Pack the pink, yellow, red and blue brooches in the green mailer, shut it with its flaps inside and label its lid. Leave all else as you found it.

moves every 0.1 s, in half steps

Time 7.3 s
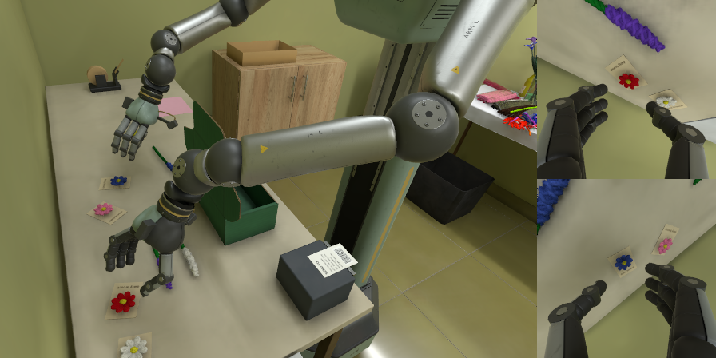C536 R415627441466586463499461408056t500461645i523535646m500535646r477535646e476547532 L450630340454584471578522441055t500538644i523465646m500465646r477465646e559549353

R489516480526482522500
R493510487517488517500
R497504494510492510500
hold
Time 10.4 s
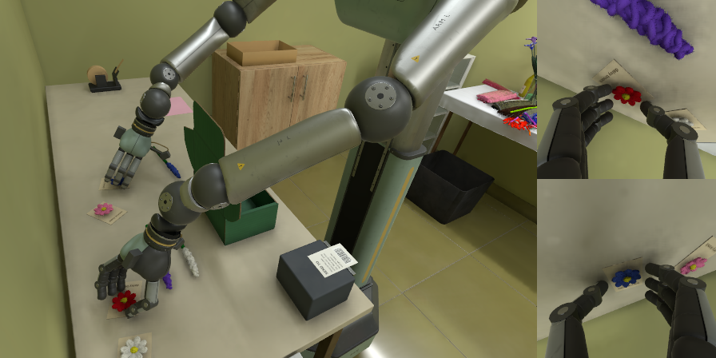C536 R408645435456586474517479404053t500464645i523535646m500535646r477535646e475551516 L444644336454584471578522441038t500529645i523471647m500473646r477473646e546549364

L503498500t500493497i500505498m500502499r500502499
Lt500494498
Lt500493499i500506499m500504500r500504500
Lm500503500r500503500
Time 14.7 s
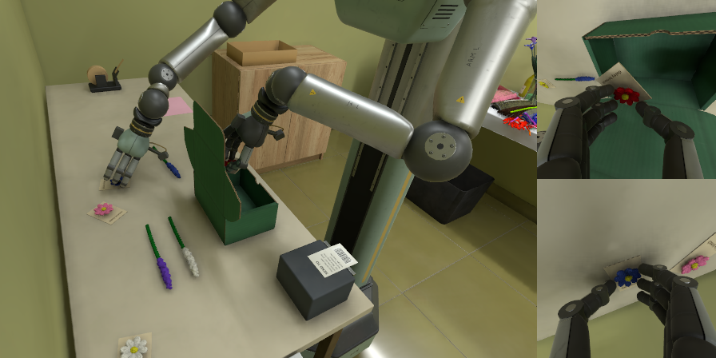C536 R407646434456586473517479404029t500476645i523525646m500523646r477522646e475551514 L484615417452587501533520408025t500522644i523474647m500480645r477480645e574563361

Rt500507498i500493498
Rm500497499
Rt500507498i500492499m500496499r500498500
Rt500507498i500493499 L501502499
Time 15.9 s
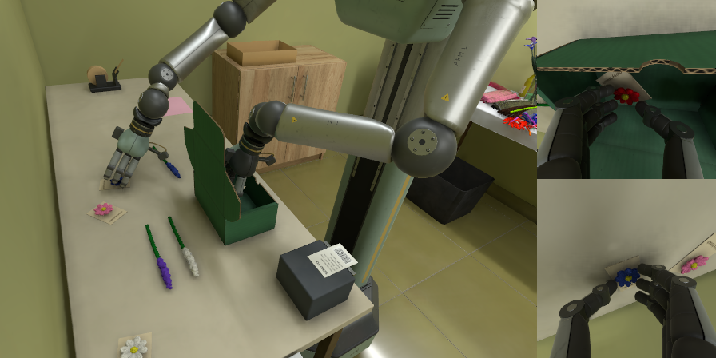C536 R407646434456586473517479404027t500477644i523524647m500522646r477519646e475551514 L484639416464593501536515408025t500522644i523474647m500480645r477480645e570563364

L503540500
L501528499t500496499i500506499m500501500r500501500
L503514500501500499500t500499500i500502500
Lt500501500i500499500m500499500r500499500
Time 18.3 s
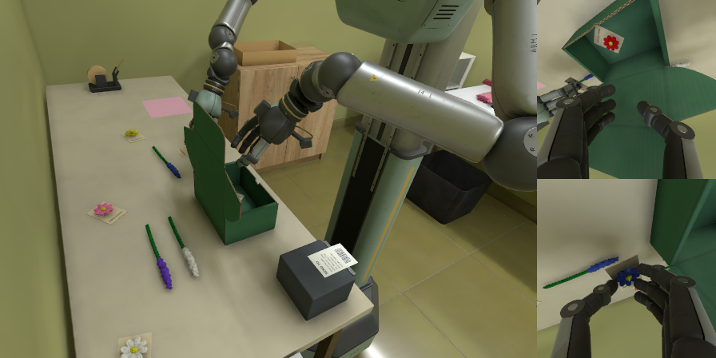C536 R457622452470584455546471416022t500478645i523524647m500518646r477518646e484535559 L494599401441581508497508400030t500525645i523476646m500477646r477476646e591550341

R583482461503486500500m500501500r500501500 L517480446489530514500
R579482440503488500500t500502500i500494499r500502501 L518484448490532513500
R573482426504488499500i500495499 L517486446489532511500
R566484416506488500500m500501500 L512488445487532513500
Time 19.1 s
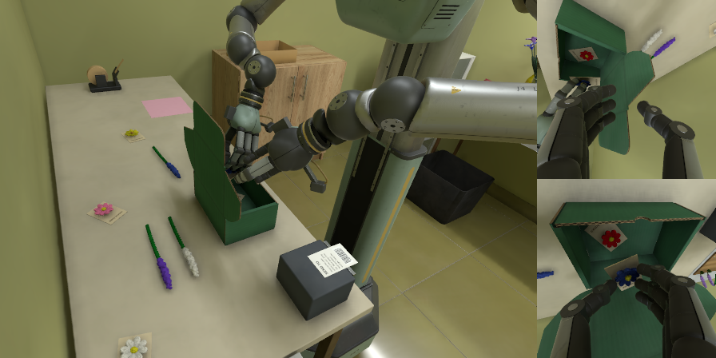C536 R488616418477587456561478424025t500477645i523523647m500519646r477520646e483555529 L499594376435572526449485416030t500525645i523477646m500477646r477477646e613529328

R545494420504492501500 L501502448490532513500
R532494442501494501500 L501502453492528511500
R521496464501496501500 L501502465492522509500
R510500487 L500500480494514506500
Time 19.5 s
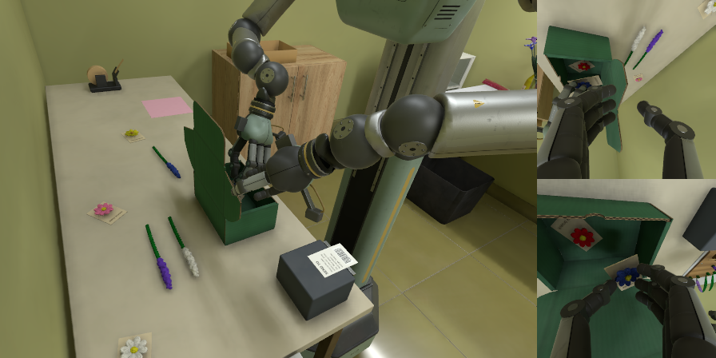C536 R494615406477587457564480426025t500477645i523523647m500519646r477520646e486561513 L499594366436569535435475428030t500525645i523477646m500477646r477477646e616525327

L500500492497508503500
hold
R501498504
L501498501500500500500
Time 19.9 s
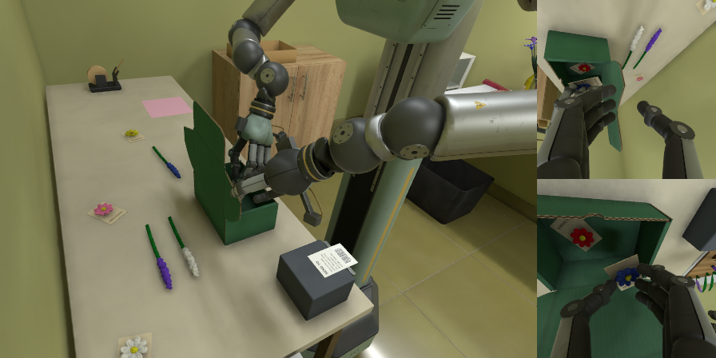C536 R494615406477587457564480426025t500477645i523523647m500519646r477520646e487562512 L498595365436568536433475430030t500525645i523477646m500477646r477477646e616525327

hold
hold
hold
R499500504 L499498504
R499500507
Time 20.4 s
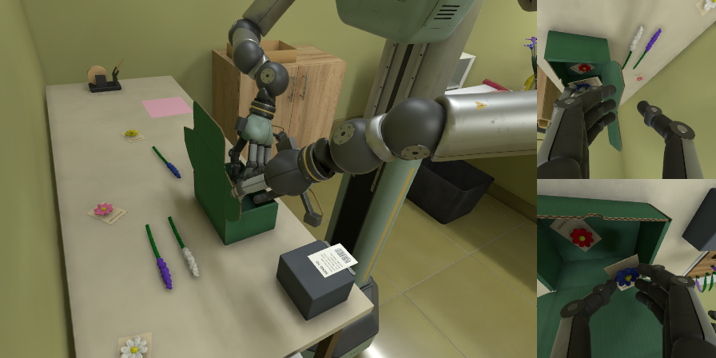C536 R494616406477588457564480426025t500477645i523523647m500519646r477520646e487562512 L498594365436568536433475430030t500525645i523477646m500477646r477477646e616525327

hold
L501498504
hold
hold
R499518501504500499500
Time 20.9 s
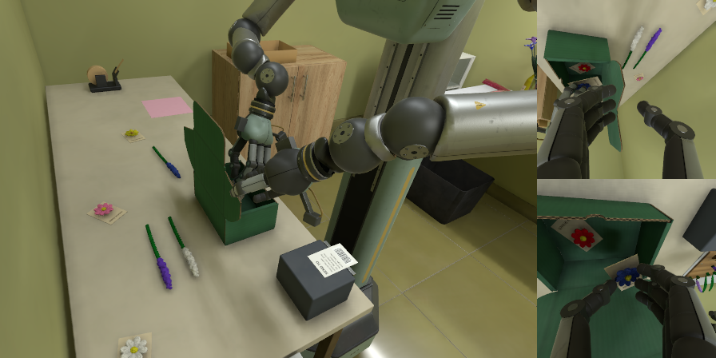C536 R494616406477588457564480426025t500477645i523523647m500519646r477520646e486561513 L498594365436568536433475430030t500525645i523477646m500477646r477477646e615525327

R499540501507500496500
R499560501510500493500
R497570500513500493500
R499568501511500494500
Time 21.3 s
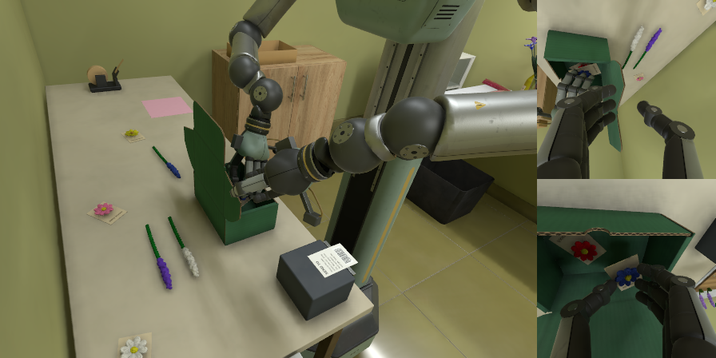C536 R494628406481592464563483424025t500477645i523523647m500519646r477520646e488562509 L498595365436568536433475430030t500525645i523477646m500477646r477477646e615525327

R499556501507500496500 L500498503
R500550503
R500546503503500497500
R500538503
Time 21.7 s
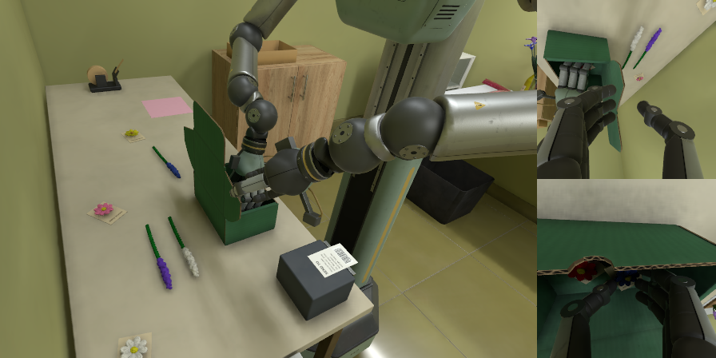C536 R494640406484594468563485424025t500477645i523523647m500519646r477520646e488563507 L498594365436568536433475430030t500525645i523477646m500477646r477477646e615525327

R500528503501500499500t500503499i500496499
R500514503t500501500i500499500
R500502503t500499500i500501500
Rm500501500r500501500
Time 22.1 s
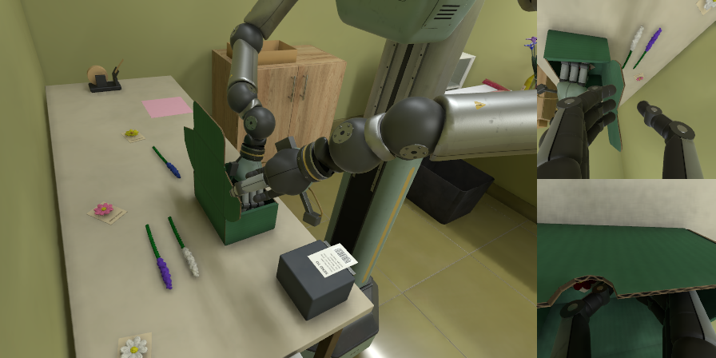C536 R494644406485594469563485423026t500476646i523523647m500520646r477520646e488563506 L498594365436568536433475430030t500525645i523477646m500477646r477477646e615525327

Rt500499500i500501500m500502500r500502500
Ri500502500
Rt500497499i500504500m500504500r500504500
Rt500493499i500508500m500507500r500507500
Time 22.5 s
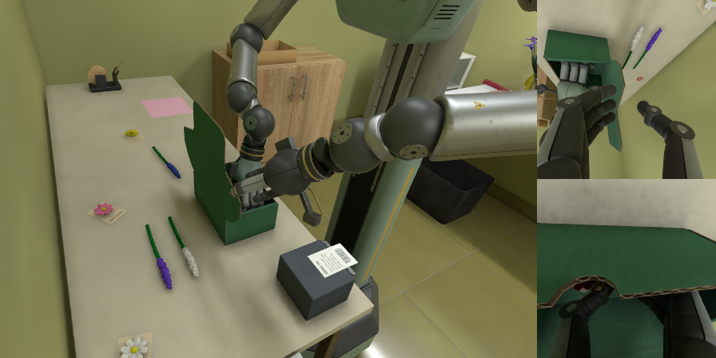C536 R493644406485594469563485424031t500474646i523525646m500522646r477522646e488563506 L498595365436568536433475430030t500525645i523477646m500477646r477477646e615525327

R503484503t500491499i500510500m500509501r500509500
R503460503497500503500t500494500i500506500
R501432504493500504500t500498500i500501500e489494514
R506410506489500506500i500498500e489492520
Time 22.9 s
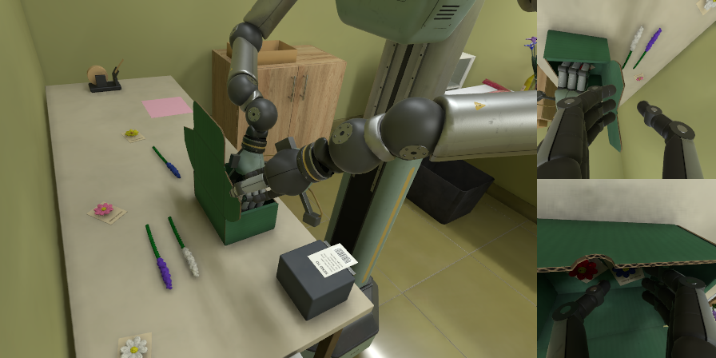C536 R494636406483593467563484424046t500467645i523533646m500530647r477530646e488563508 L498595365436568536433475430030t500525645i523477646m500477646r477477646e615525327

R504402507486500509500
R507408507485500510500m500501500
R503424511487500507500t500496500i500503500m500505500r500504500
R499442516t500495500i500504500m500506500r500505500
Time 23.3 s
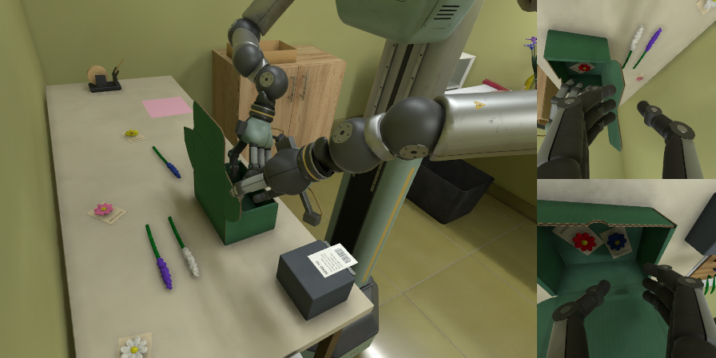C536 R495616407478588457564480426047t500467645i523532646m500531647r477532646e486561514 L498594365436568536433475430030t500525645i523477646m500477646r477477646e615525327

R489458531497500500500
R478468545494500500500
R464478565493502499500m500501500
R451488584491502497500
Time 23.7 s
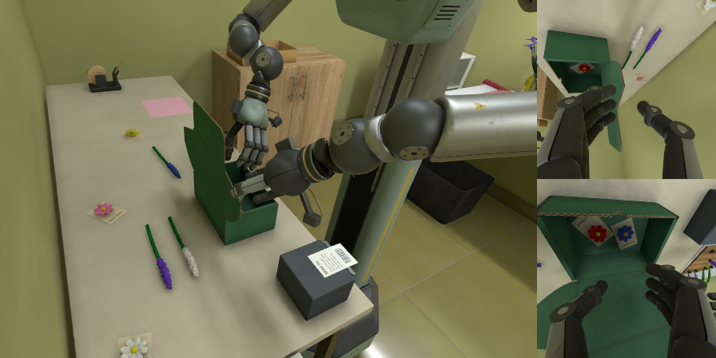C536 R490609417478586454564477426056t500463645i523535646m500536647r477535646e485558525 L498595365436568536433475430030t500525645i523477646m500477646r477477646e615525327

R444498591490500499500
R440504592490500499500
R438508588489500497500
R438512585487502499500
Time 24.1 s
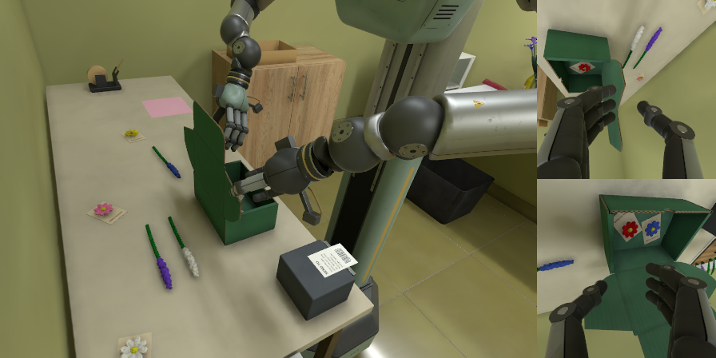C536 R477610436479583448563470428056t500463645i523535646m500536647r477536646e485544552 L498594365436568536433475430030t500525645i523477646m500477646r477477646e615525327

R433516582489502500500
R430518580490502499500
R428518567491502497500
R430520549494504497500
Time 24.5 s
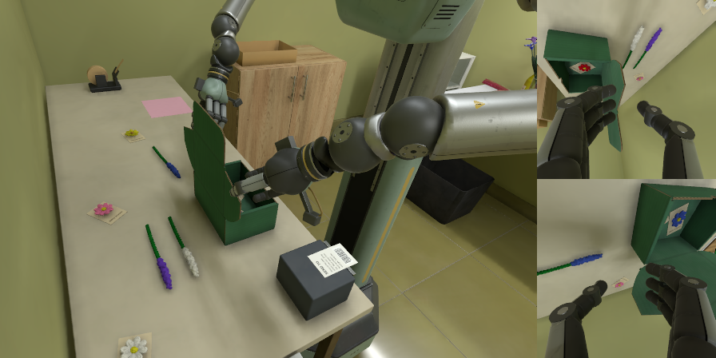C536 R461614453479579442561464429056t500463645i523535646m500536647r477536646e487530566 L498594365436568536433475430030t500525645i523477646m500477646r477477646e615525327

R432520526497504497500
R431520505499506499500
R429520481500508497500e480528461
R423522461503508497500e470540439
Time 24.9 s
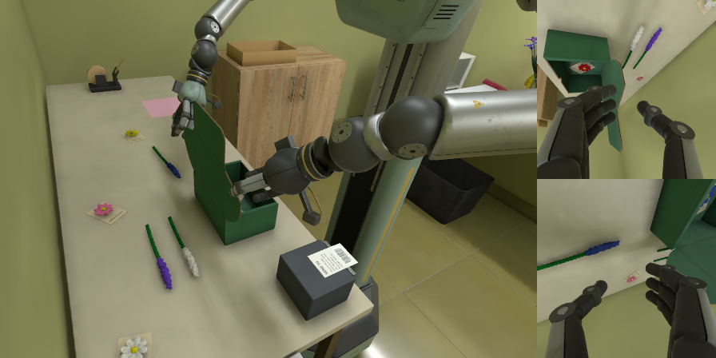C536 R445618454479578442557462427056t500463645i523535646m500536647r477536646e485532563 L498594365437569536433475430030t500525645i523477646m500477646r477477646e615525327

R422524443506510500500
R429524430508512500500
R437520421508514500500
R443520416509514503500
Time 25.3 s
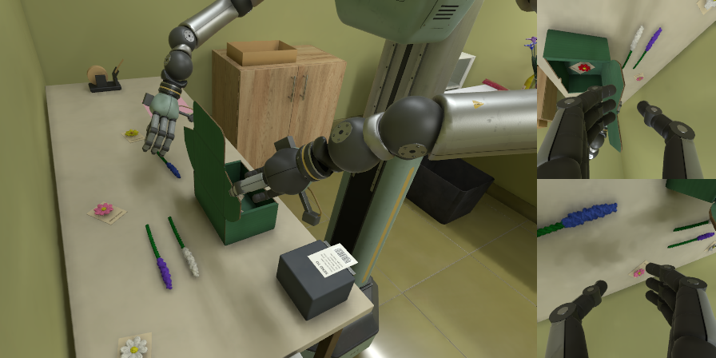C536 R428624440475581448551465421056t500463645i523535646m500536647r477536646e478543544 L498594365437569536433475430030t500525645i523477646m500477646r477477646e615525327

R450520411510516504500
R456520408511518506500
R463518410510520507500
R470518414509522508500
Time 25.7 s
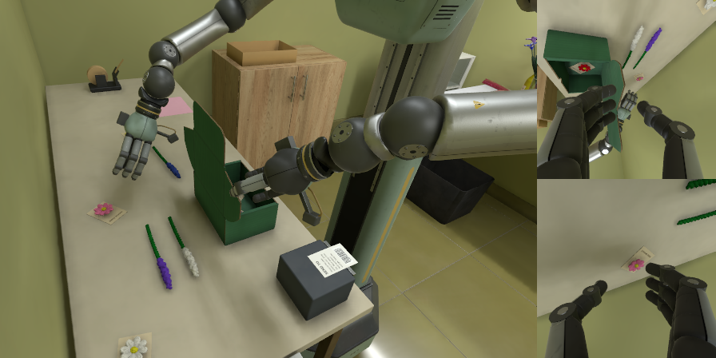C536 R418629420466584458541473413056t500463645i523535646m500536647r477536646e474550518 L498594365437569536433475430030t500525645i523477646m500477646r477477646e615525327

R481514434507518507500
R490508456506512506500
R496504482
R499498496
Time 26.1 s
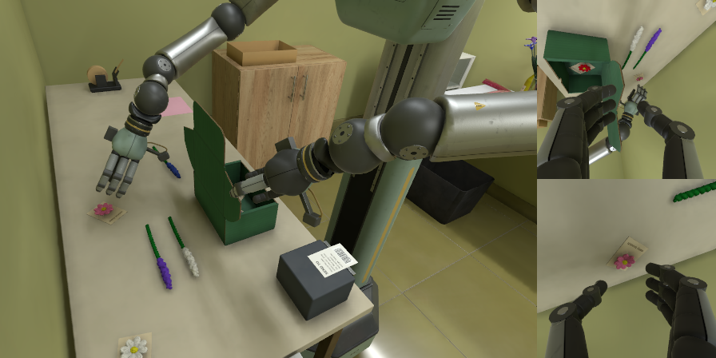C536 R414632408459584465534478408056t500463645i523535646m500536647r477536646e475551504 L498595365436568536433475430030t500525645i523477646m500477646r477477646e616525327

hold
hold
R499502501t500501500
R487518496t500502500i500499500m500499500r500499500
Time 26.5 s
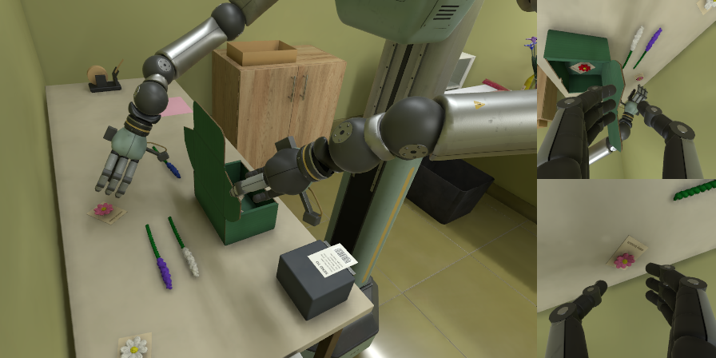C536 R414632409459584465533478408056t500463645i523535646m500536647r477536646e475551503 L498594365436568536433475430030t500525645i523477646m500477646r477477646e616525327

R476534487t500506499i500497500m500497500r500497500
R470544482t500502500i500499500m500499500r500499500
R472546483t500499500
R480542489t500498500
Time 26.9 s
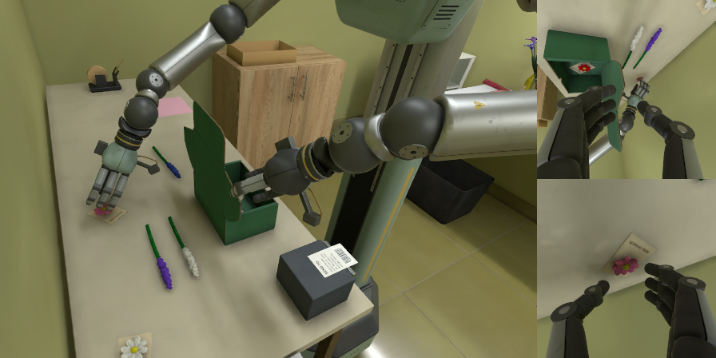C536 R408642405459584465534478408052t500465645i523534646m500535647r477534646e476550491 L498595365437568536433475430030t500525645i523477646m500477646r477477646e616525327

R489532492
R497516500
R501504504
hold
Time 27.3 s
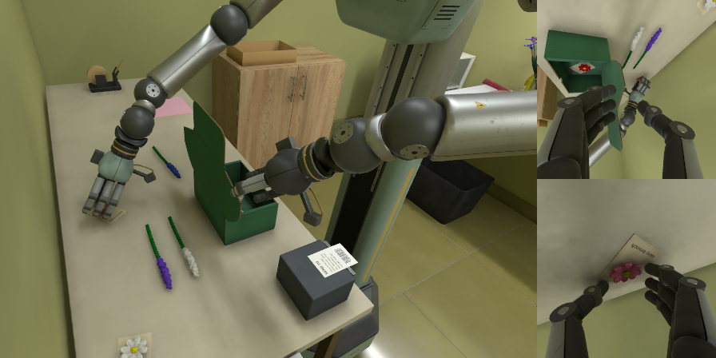C536 R406646403459584465534478408052t500465644i523534646m500535647r477534646e477549483 L498594365436568536433475430030t500525645i523477646m500477646r477477646e616525327

hold
R504500504t500501501i500498500m500498500r500498500
Rt500504501i500495500m500495500r500495500
Rt500508500i500492500m500491500r500492500
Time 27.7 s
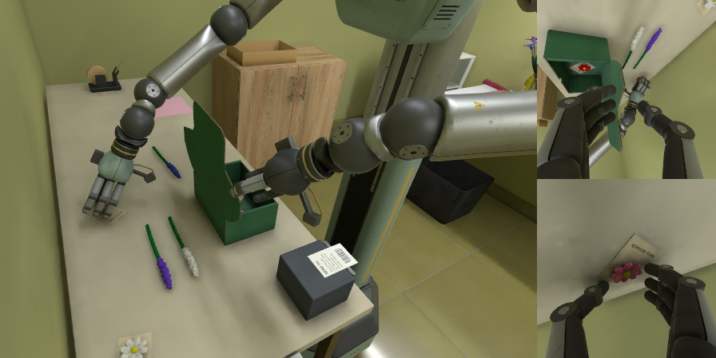C536 R406646403459584465534478408050t500466645i523533646m500533647r477533647e477549484 L498595365436568536433475430030t500525645i523477646m500477646r477477646e615525327

Rt500511500i500489500m500489500r500489500
R504500504t500505500i500496500m500496500r500496500
Ri500499500
Rt500505498i500497499m500501499r500501499
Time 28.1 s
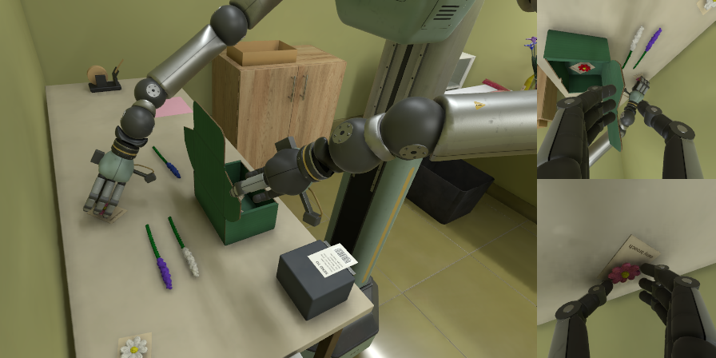C536 R406646404459584465534478408038t500471645i523529647m500526647r477526647e477549484 L498594365436568536433475430030t500525645i523477646m500477646r477477646e616525327

Rt500507498i500496499m500499499r500499499
Ri500495499
Rt500508498i500492498m500497499r500497499
R503496503m500497500r500497500
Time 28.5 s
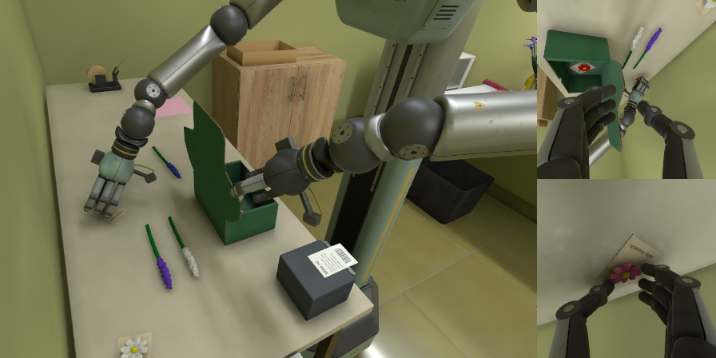C536 R406646404459584465534478408033t500473644i523529647m500524645r477524645e477549484 L498594365436568536433475430030t500525645i523477646m500477646r477477646e616525327

R503490503
R501470504m500498500
R503452506t500504499i500493499m500500501
R506446511t500501500i500494499m500501500r500501500
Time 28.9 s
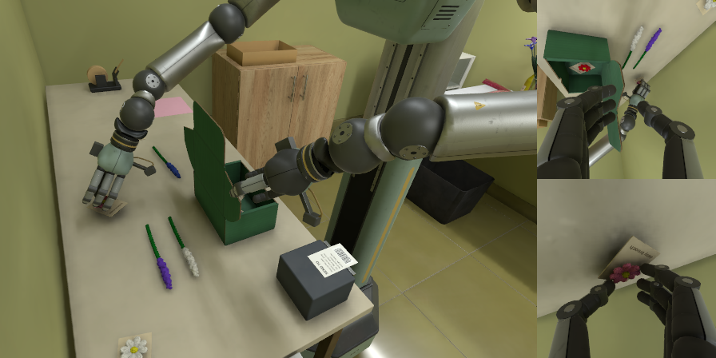C536 R407639404459584465534478408031t500474644i523528646m500523646r477522646e475549490 L498594365436568536433475430030t500525645i523477646m500477646r477477646e616525327

R511448523497496500500
R523454542494492497500m500501500
R533458561493490496500t500503499e491496598
R543466579491488497500t500505499e498494613
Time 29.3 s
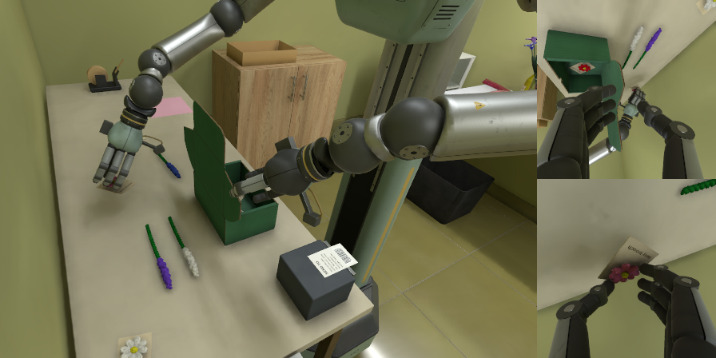C536 R412629414462583459538474411033t500474645i523527646m500524646r477523646e473549508 L498594365436568536433475430030t500525645i523477646m500477646r477477646e616525327

R550474589489486497500i500495499m500499500r500499500e508492623
R557482593487484496500t500506499i500494499
R560486593490484496500t500507499m500498500r500498500
R563492587490484496500i500493499
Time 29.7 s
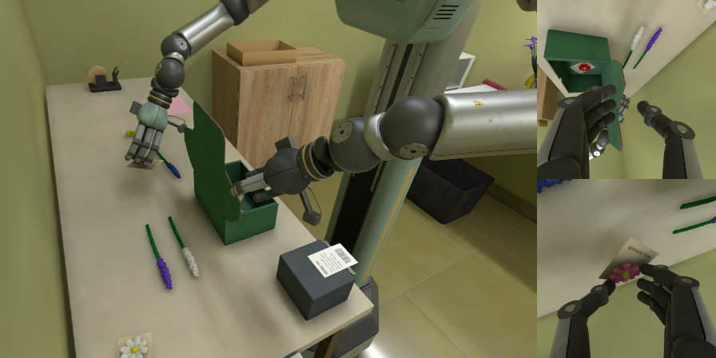C536 R425625434469580449547466419030t500475645i523527647m500522646r477522646e477546535 L498594365436568536433475430030t500525645i523477646m500477646r477477646e616525327

R567494583489484497500t500507498i500491499m500497500r500498500
R573494577490486499500t500507498r500498500
R578494569493486499500i500490498r500498500
R587494555494488500500t500506499
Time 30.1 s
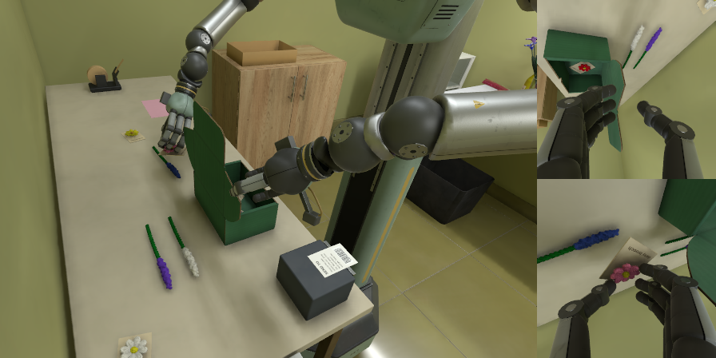C536 R442624450476577441555461426027t500476645i523527647m500520646r477520646e484539556 L498594365437568536433475430030t500525645i523477646m500477646r477477646e615525327

R589492540499490501500t500505499i500491498
R581492518501492501500t500504499i500492498m500501500r500501500
R575490495501494501500t500502499i500494498m500502500
R572488473504496501500
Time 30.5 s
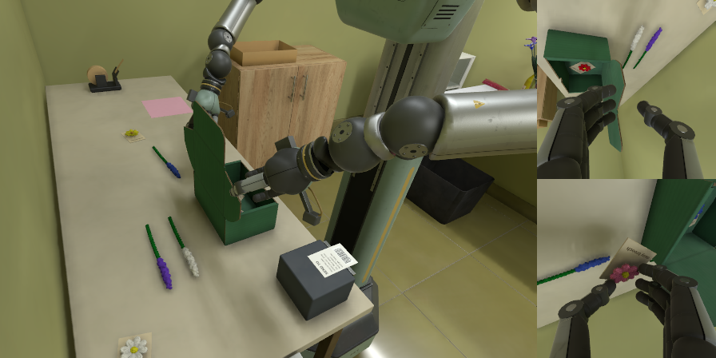C536 R459622452478577441559462429028t500475645i523525646m500521646r477520646e488535564 L498594365436568536433475430030t500525645i523477646m500477646r477477646e615525327

R573486454507496501500i500494499
R570486434510496501500i500495499
R569484422510496501500e490554436
R564486415511498503500
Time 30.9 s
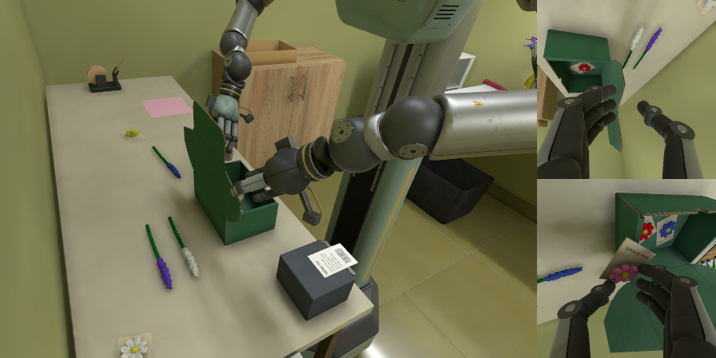C536 R474619437479581446562468428029t500475645i523525646m500522646r477521646e488544556 L498594365437568536433475430030t500525645i523477646m500477646r477477646e615525327

R562488412513498501500
R560488408513498501500
R556490409511500503500
R552492416511500503500
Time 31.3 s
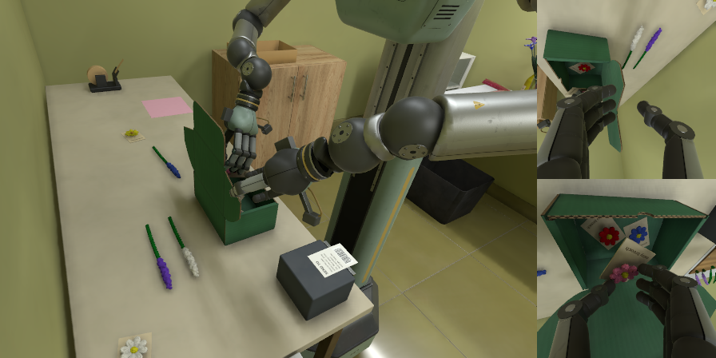C536 R487617417478585453563476426029t500475645i523525646m500522646r477521646e488558533 L498595365437568536433475430030t500525645i523477646m500477646r477477646e615525327

R546492425511500503500
R532494445
R521498470503500500500
R510498490
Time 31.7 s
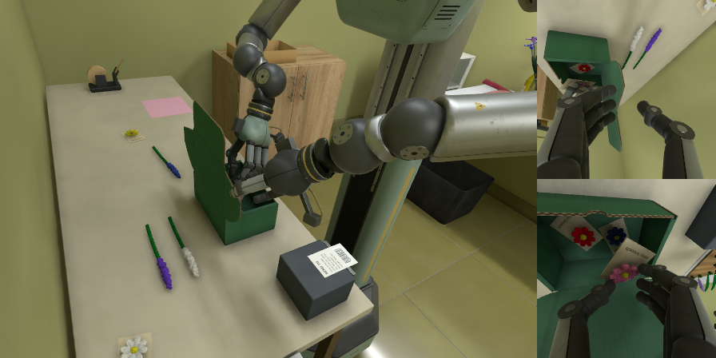C536 R493616406477587457563480425029t500475645i523525646m500522646r477521646e492565515 L498595365436568536433475430030t500525645i523477646m500477646r477477646e615525327

hold
hold
hold
R497522500504500499500
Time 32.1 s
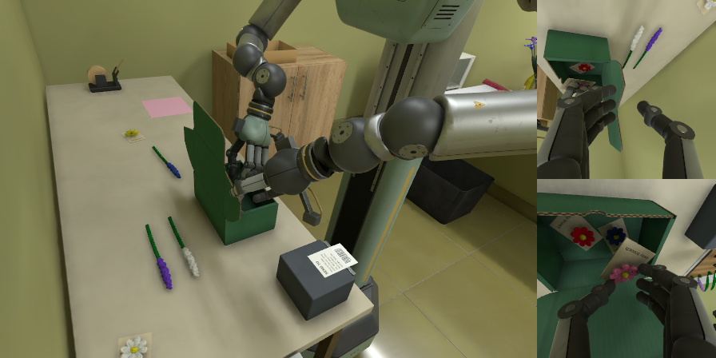C536 R493617406477588457563480425029t500475645i523525646m500522646r477521646e492565515 L498594365436568536433475430030t500525645i523477646m500477646r477477646e615525327

R494546497510500496500
R493564496513498493500
R493576496513498493500
R494570497511500494500
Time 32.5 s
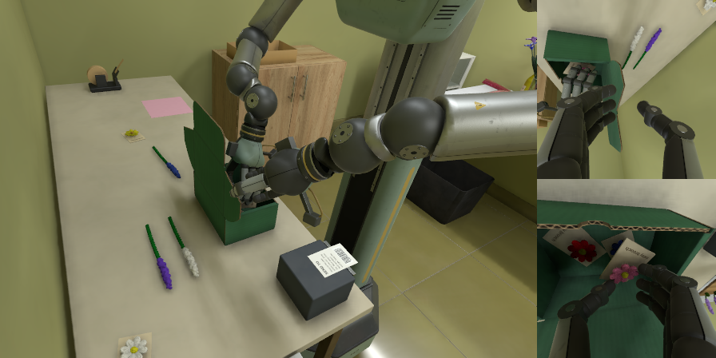C536 R491632405482592466563484424029t500475645i523525646m500522646r477521646e493566510 L498595365436568536433475430030t500525645i523477646m500477646r477477646e615525327

R497556500507500496500t500505499i500495499m500499500
R499544501504500496500t500506499i500494499
R500534503503500497500t500503499i500496499
Rt500501500i500499500m500501500
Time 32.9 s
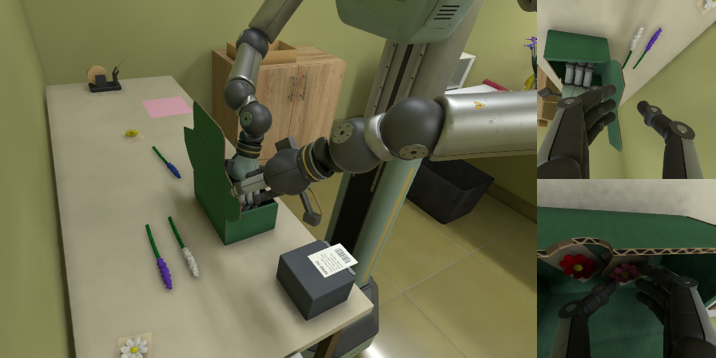C536 R491641404484594469562485423028t500476645i523525647m500521646r477521646e493566506 L498594365436568536433475430030t500525645i523477646m500477646r477477646e615525327

Rt500499500i500500499
Rt500498500i500501500m500502500r500501500
Rm500502500r500502500
Rt500498500i500501500m500502500
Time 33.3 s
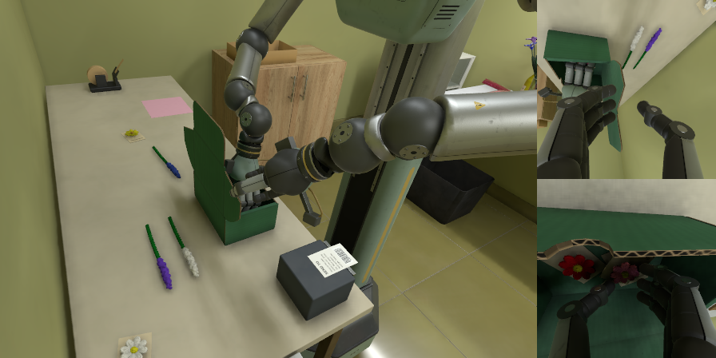C536 R491641404484594469562485423032t500474645i523527647m500523646r477522646e493566506 L498595365436568536433475430030t500525645i523477646m500477646r477477646e615525327

Rt500496500i500503500m500504500r500504500
Rt500494500i500506500m500507500r500507500
R501482501499500501500i500506500r500507500
R503458503496500501500i500503500r500506501
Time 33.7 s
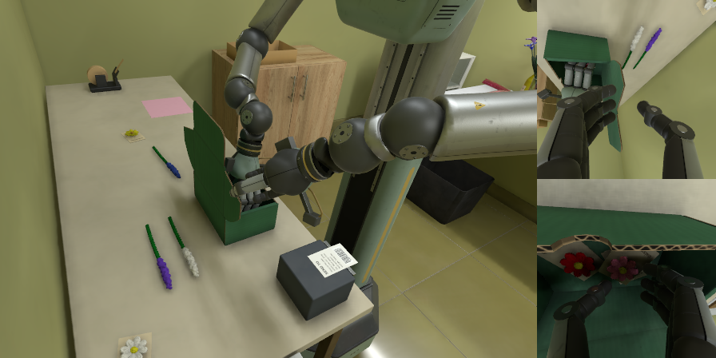C536 R491639404484594469563485424043t500469645i523532647m500529646r477528646e493566506 L498595365436568536433475430030t500525645i523477646m500477646r477477646e615525327

R506432506492500506500i500499500
R509410508486500509500i500499500m500502500e492494528
R509408511486500509500t500496500i500502500m500505500r500505500
R509416511486500509500t500494500i500504500m500506500r500506500
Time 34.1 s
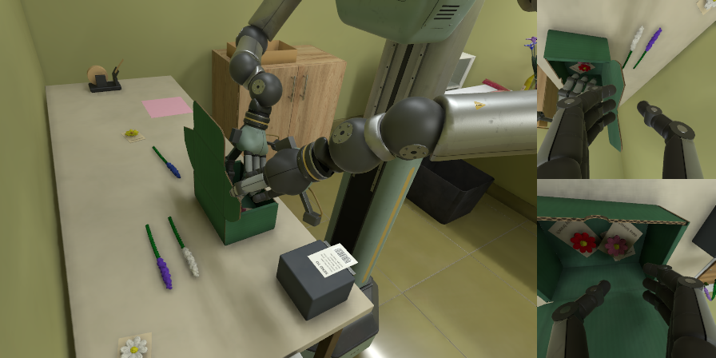C536 R492622405479590461564482425046t500467645i523532647m500531646r477531647e492566512 L498594365436568536433475430030t500525645i523477646m500477646r477477646e615525327

R506436514490502504500t500495500i500504500r500505500
R499452521496502501500
R486466537499504501500
R473476553499506501500
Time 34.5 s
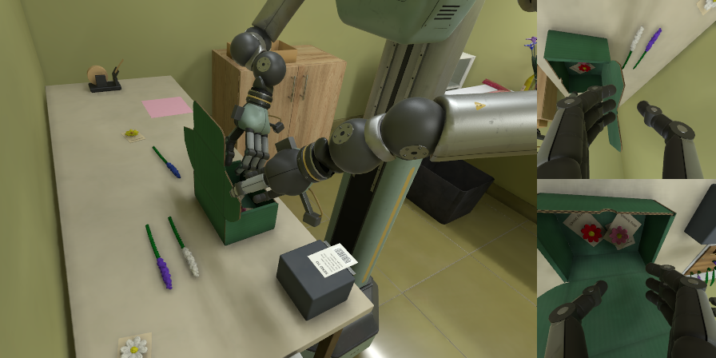C536 R491610411476587457562480424055t500463645i523535647m500536646r477536647e495567517 L498595365436568536433475430030t500525645i523477646m500477646r477477646e615525327

R459488572500510500500
R451498587500512500500
R447504591499512501500
R443508590499512501500
